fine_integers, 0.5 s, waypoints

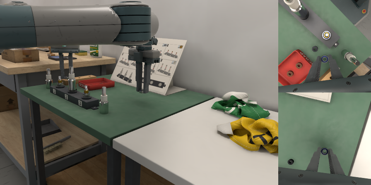R 686 -264 69, 1 0 -100, 13 -99 0, 26. L 543 141 68, 0 0 -100, -82 58 0, 26. Base. Camera 47 -940 323, 65 71 -28, 74 -67 4
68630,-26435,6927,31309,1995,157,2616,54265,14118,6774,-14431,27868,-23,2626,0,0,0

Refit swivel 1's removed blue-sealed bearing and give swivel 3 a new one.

57345,-18567,10630,31029,5145,48,0,50827,11084,11534,-14290,27960,-4,44,20,-36,0
